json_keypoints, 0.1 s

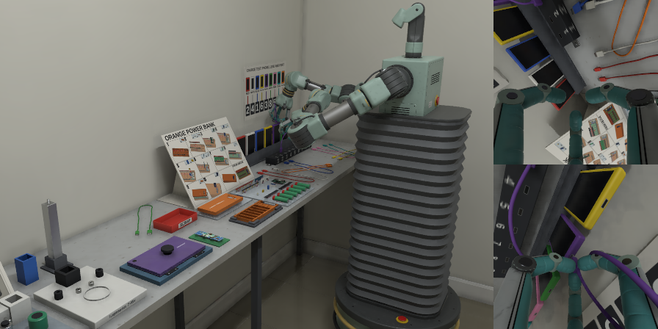R 729 -163 174, 41 1 -91, 91 -1 41, 7, tips 0 -9 131, 11 5 133, -12 6 132. L 529 105 175, 67 0 -74, -74 -1 -67, 30, tips 0 23 133, 20 -12 133, -20 -11 133. Base. Camera -467 1975 679, 52 -80 -29, -84 -54 0
{"right": {"points": [680.4, -164.4, 283.8, 717.0, -162.5, 168.7, 741.8, -162.8, 179.8], "thumb": [0.0, -9.1, 131.3], "index": [11.0, 5.3, 132.6], "middle": [-12.2, 5.7, 132.4]}, "left": {"points": [448.3, 104.3, 264.2, 510.3, 104.5, 158.5, 547.3, 104.7, 192.0], "thumb": [0.0, 23.0, 132.6], "index": [20.0, -11.7, 132.9], "middle": [-19.7, -11.3, 132.8]}, "base": [0.0, 0.0, 0.000]}

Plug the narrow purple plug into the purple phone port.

{"right": {"points": [680.2, -164.2, 281.6, 717.0, -162.2, 166.6, 741.2, -162.5, 177.4], "thumb": [0.0, 5.8, 118.2], "index": [-12.9, -7.7, 109.5], "middle": [11.9, -7.2, 110.2]}, "left": {"points": [448.4, 104.3, 264.1, 510.4, 104.5, 158.3, 547.5, 104.8, 191.9], "thumb": [0.0, 23.4, 133.0], "index": [20.1, -11.7, 132.9], "middle": [-19.5, -10.6, 132.7]}, "base": [0.0, 0.1, 0.000]}
